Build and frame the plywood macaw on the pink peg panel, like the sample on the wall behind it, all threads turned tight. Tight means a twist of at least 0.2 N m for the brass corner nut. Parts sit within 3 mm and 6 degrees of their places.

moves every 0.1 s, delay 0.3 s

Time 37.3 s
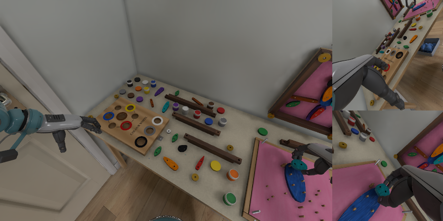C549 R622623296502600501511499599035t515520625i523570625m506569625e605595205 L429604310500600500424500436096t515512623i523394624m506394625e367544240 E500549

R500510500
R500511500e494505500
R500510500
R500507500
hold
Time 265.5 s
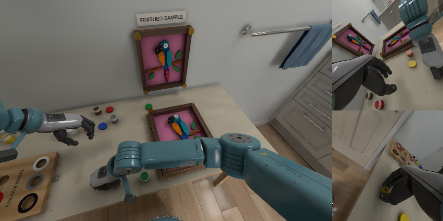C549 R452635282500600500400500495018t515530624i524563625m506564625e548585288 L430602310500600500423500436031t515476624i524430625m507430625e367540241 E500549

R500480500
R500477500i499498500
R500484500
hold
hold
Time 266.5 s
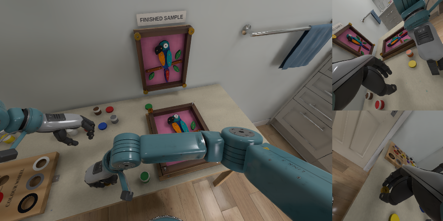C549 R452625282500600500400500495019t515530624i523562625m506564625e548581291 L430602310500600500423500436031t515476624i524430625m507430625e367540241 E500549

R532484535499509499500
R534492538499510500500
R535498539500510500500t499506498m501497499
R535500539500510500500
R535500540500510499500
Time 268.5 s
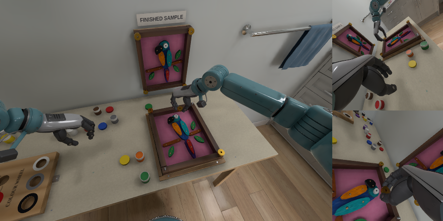C549 R519613357499600499419500558019t514530624i523562625m507564625e591566294 L430602310500600500423500436031t515476624i524430625m507430625e367540241 E500549

R522510525501507499500t501510497i499495498m500494498
R513513514501504499500t501509498
R505511506
R501507502t501506499i499497500m500496499
hold
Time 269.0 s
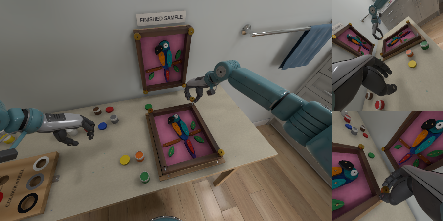C549 R534616373499600499428500570018t515530624i524561625m507564625e588565296 L430602310500600500423500436031t515476624i524430625m507430625e366540241 E500549

R500501500
Ri500497499
Rt500505499i500498499m500497499
Rt500504499
R500500499499500501500i500499499m500498499
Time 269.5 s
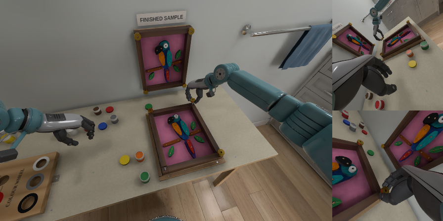C549 R535619374500600500429500570018t515529624i523561625m507563625e587566296 L430602310500600500423500436031t515476624i524430625m507430625e367540241 E500549

R501501498
R501503499
R501505500t500506499i499498500m500497499
R500508500t500507499i499497500m500496499
R500509500i499497499
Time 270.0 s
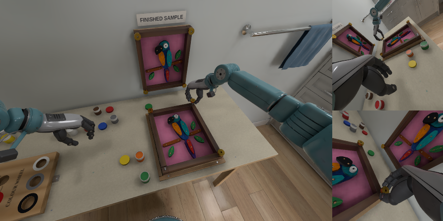C549 R535619374499600499429500570019t515529624i524561625m507564625e587566296 L430602310500600500423500436031t515476624i524430625m507430625e367540241 E500549

hold
Rt501505499m499497499
R500501499t501504499i500499500
hold
Rt501503499m500498499 L498500500500499500500m500501500
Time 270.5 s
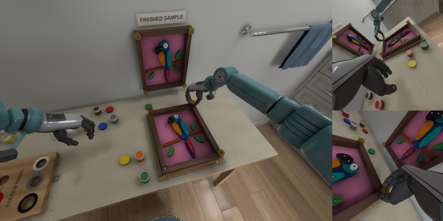C549 R535622374499600499429500570018t514529625i524561625m506564626e586567295 L430602310500600500423500436031t515476624i524430625m507430625e367540241 E500549

Rt500501500i500499500m500499500 L487501498500494500500
Rt500499500i500500499m501500500 L474502496500489500500
Rt500499500i500501499m500501500 L461504493500483500500
R500499500t500498500i500502500m500502500 L453505492500479500500
R500494500t500497500i500503500m500503500 L449504491500477500500
R501487499t500495500i500506501m500505500 L448504491500477500500e503499463
R504479493e516490498 L448504492500477500500e504500467
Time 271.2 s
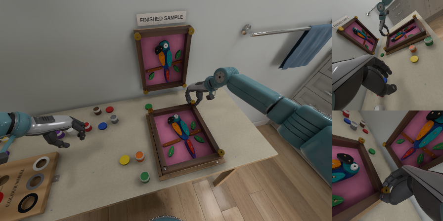C549 R535623374499600499429500570021t514528625i524562625m507565626e586567295 L421603308500600500434500425030t515476624i524430625m506431625e366540232 E500549

R509475485t501498500m500502500e526489493 L448505492500477500500e505499472
R517479473500499500500i500502500e537492484 L449505491500477501500e505498477
R524486463 L449504491500476501500e505499480
R527491458500498500500 L449504491500476500500e505501484
R527492457 L448505491500477500500
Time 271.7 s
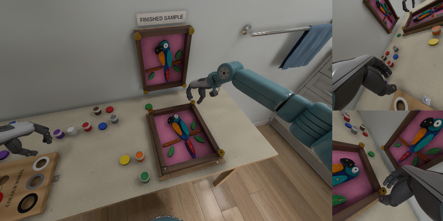C549 R537615371499600499429500570031t514524625i524568625m506570626e592564294 L393606304501600501470501405030t515476624i524430625m506431625e367538214 E500549

R527493457499498500500 L448505492500477500500
R527491457499498500500 L448504492500477500500
R527493456499498500500 L449504491500477501500
R526493457 L449504491499477501500e500505499
R527493458499498500500 L448505491499477501500
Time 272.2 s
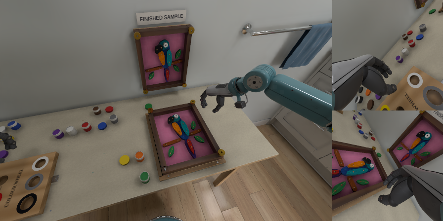C549 R550608349499600500427499569032t515523625i524569625m506570626e615561278 L366607299501600501513501401030t515476624i524430625m506431625e370537205 E500549

R527493457 L448504492500477500500
R527493457500498500500 L449505492500477500500
R526493458500498500500 L449505492500477501500
R523494463 L448505492500477501500
R519495470499499500500 L449507492500477501500
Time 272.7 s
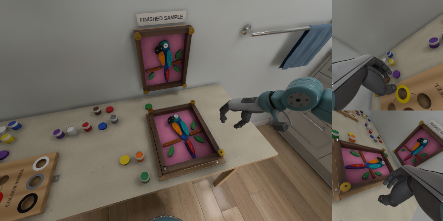C549 R565605327500600500425500566032t515523625i524569625m506570626e630554258 L338610294501600500553500415030t515476624i524430625m506431625e369539207 E500549

R511497483 L452514493500479501500
R504499494 L457520494500481501500
L470523496500487500500
L485523498500493501500
L494514499
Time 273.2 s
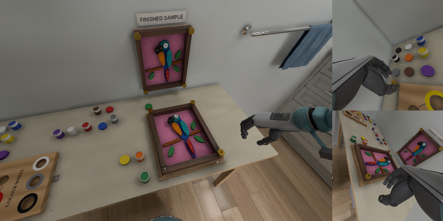C549 R575602310500600500424500565032t515523625i524569625m506570626e637542239 L312614290501600501582500443030t515476624i524430625m506431625e367540218 E500549

hold
L500501501
hold
L500502500
L499513500499500499500
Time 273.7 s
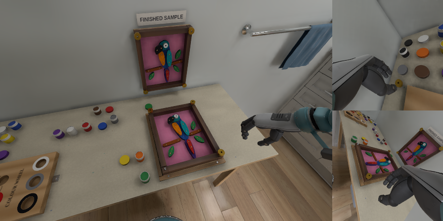C549 R575602309500600499424500565032t515523625i524569625m506570626e637542239 L303623288500600501589501455030t515476624i524430625m506431625e366541227 E500549

L498524501
L499526502499500500500
L499520500
L500513499
L500508500
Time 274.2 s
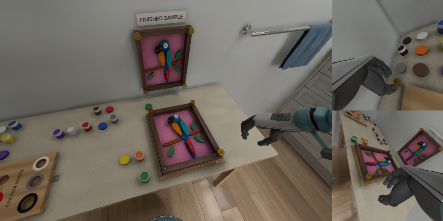C549 R575602309500600499424500565032t515523625i524569625m506570626e637542239 L303628289501600500589499455030t515476624i524430625m506431625e366542231 E500549

L500504500
hold
hold
Lt500495500i500505500m500504500
hold
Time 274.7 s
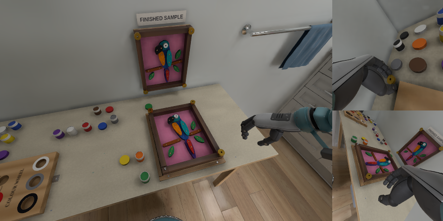C549 R575602309500600499424500565032t515523625i524569625m506570626e637542239 L303635289500600499589500455030t515476624i524430625m506431625e366544236 E500549

Lt500495500i500505500m500504500
Lt500499500i500501500m500499500
Lt501495499i500502500m500501500
Lt501492498i500504499m500503499
Lt501490497i499505498m500505498
Lm500503499
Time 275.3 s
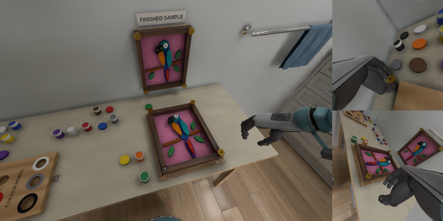C549 R575602309500600499424500565032t515523625i524569625m506570626e637542239 L303635289500600500589500455022t515472625i524435626m506434625e366544236 E500549

Lt501491498i499507498m500504499
L500497500
L500494500t500493499i499506499m500502500
L500490500t500494499i499505499m500501500
L500484499
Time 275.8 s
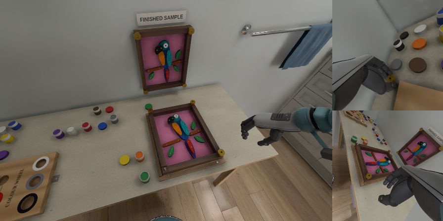C549 R575602309500600499424500565032t515523625i524569625m506570626e637542239 L303635289500600499589500455018t515469624i524435625m507437624e366544236 E500549

L500478500
L500472500
L500466500
L500467500
L500473500
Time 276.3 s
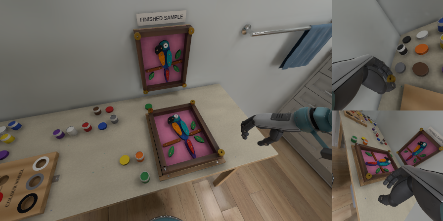C549 R575602309500600499424500565032t515523625i524569625m506570626e637542239 L303626289500600499589500455019t515470624i524435625m507437625e366542231 E500549

L500483501t501493498
Lt501492498i499506499m500502499
L500499500t501491497i499506498m499503498
hold
Lt501490497i499507498m500504499
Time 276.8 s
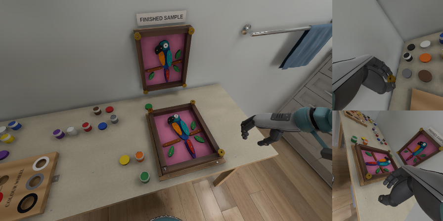C549 R575602309500600499424500565032t515523625i524569625m506570626e637542239 L303613289500600500589500455019t515470624i524435625m507437625e366540224 E500549

Lm500503500 B499497502
B494488508
R501500500 B488476517
B482465526
Lt500494499i500506499m500502499 B478456532
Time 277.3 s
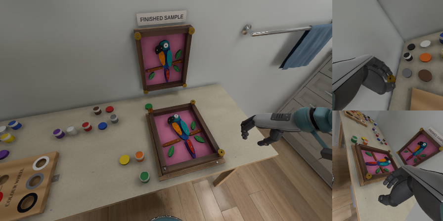C549 R575602309500600499424500565032t515523625i524569625m506570626e637542238 L303613289500600499589499455018t515469624i523435625m506437625e366540224 E500549

B475449537
B473445540
Lt501492498 B473445540
B475448538
Lt501493499i499504499m500501500 B478454534
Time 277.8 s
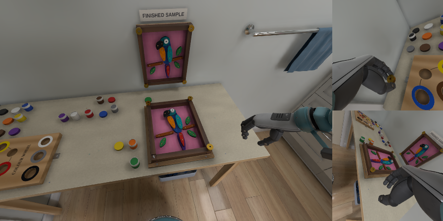C549 R575602309500600499424500565032t515523625i524569625m506570626e634542238 L303613289500600499589499455018t515470624i524436626m506437625e363540227 E500549

B481462528
Lt501494499 B486472520
Li499504499 B492484512
Lt501496499i499503499m500501500
hold
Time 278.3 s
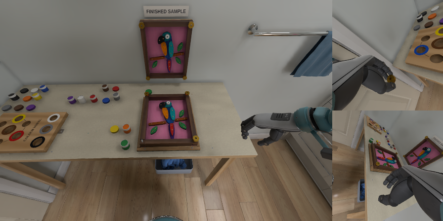C549 R575602309500600499424500565032t515523625i524569625m506570626e635542239 L302613289500600500589500455019t515470625i524436626m506437625e364540226 E500549

hold
Li500504499m500500499
hold
hold
hold
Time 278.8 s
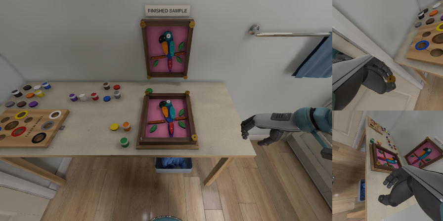C549 R575602309500600499424500565032t515523625i524569625m506570626e637542239 L303613289500600500589500455019t515471625i524436626m506437625e366540223 E500549

Lt500494499m500502500
Li499505499
hold
L501500500
L510500502500504500500t501495499i499504499m500501500
L523499504500508500500
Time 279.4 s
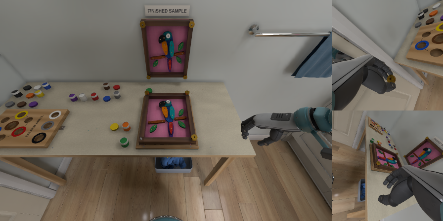C549 R575602309500600499424500565032t515523625i524569625m506570626e637542239 L303613289500600500589500455019t515470625i524436626m506437625e366540224 E500549

L537499507500513500500t501496499
L546499509500516500500t501497499i500503499
L550500510500518500500m501500500
L552500510500519499500
L552500511501519499500t501495499e503499487
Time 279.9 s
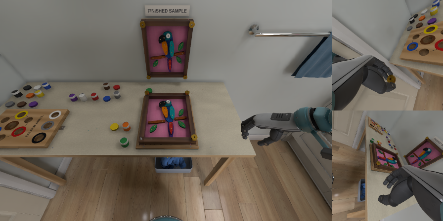C549 R575602309500600499424500565032t515523625i524569625m506570626e637542239 L312613291500600499584500445019t515471625i524436626m506437625e367539219 E500549

L552500511501519499500t501493498i499504499m500501499e503501488
L552500510500518499500m499502499e502501492
L551500510500518499500i499505499
L551500510500519499500t501492498i499506498m500503499
L551501510500519499500t501490498i499507498
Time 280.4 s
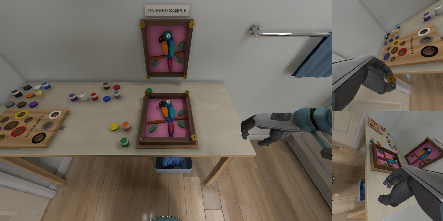C549 R575602309500600499424500565032t515523625i524569625m506570626e637542239 L338613296500600500561500421019t515471625i524436626m507437625e368537210 E500549

L552501510500518500500t501492498i499506498
L552500511500518500500t501493499i499505499m500501500
L551500511500519499500t501494499e497503510
L551500510500519499500e497505513
L551500510500518499500t501495499i499504499
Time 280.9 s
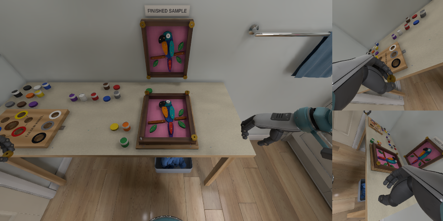C549 R575602309500600499424500565032t515523625i524569625m506570626e637542239 L366613301500600500531500405018t515470624i524436626m507438625e368537211 E500549

L551500510500518499500
L551500510500518499500t501496499
L552500510500519500500m500501500
L552500510500519500500
L551500510500518499500
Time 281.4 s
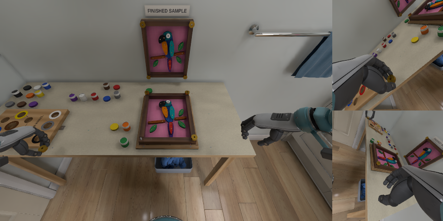C549 R575602309500600499424500565032t515523625i524569625m506570626e637542239 L393613307501600500498500400019t515470625i524436626m507437625e366538220 E500549

L551500510500518499500m500500499
L551500510500518499500t500496499
L551500510500519500500
L551499511500518500500t500495499e511504546
L551499511500518499500t500494499m500501500e515503547
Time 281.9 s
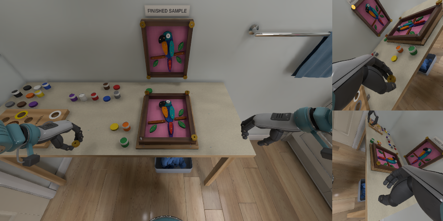C549 R575602309500600499424500565032t515523625i524569625m506570626e637542239 L420613312501600500465500406019t515471625i524436626m507437625e366542237 E500549

L551499511500518499500i499505499
L552500510500519500500m500502500
L551500510500519500500t501494499
L550502510500518499500t501495499i500504499m500501500
L549504510500517499500e531502540
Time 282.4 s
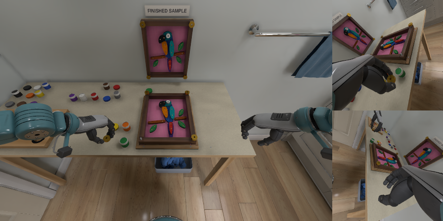C549 R575602309500600499424500565032t515523625i524569625m506570626e637542239 L447613317501600499436500423019t515470625i524436626m507437625e373545261 E500549

L538508507500513500500t501496499i500503499
L523513504501508500500t501497499
L509512501m499500500
L502508501i499502499
L500503501500500500500t500495499i499503499
